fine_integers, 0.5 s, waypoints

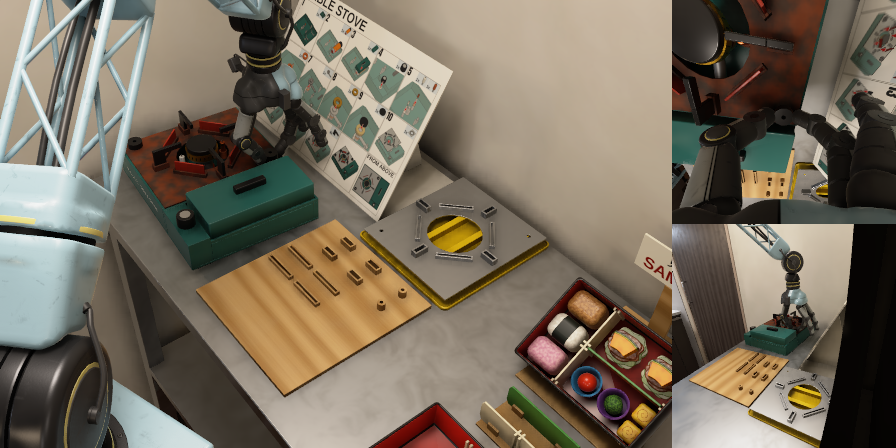R 774 285 94, 0 -1 -100, 95 -31 0, 21, tips 0 -24 175, 30 97 176, 0 21 177, -30 95 176. Camera -116 -457 969, 61 41 -68, 56 -83 1
77370,28459,9383,25376,18416,-152,2098,0,-2358,17546,3034,9670,17579,0,2070,17715,-3034,9538,17622

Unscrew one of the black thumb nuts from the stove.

77371,28449,9476,25219,18642,-153,2286,0,-2443,17549,3034,9759,17584,0,2215,17734,-3034,9609,17542
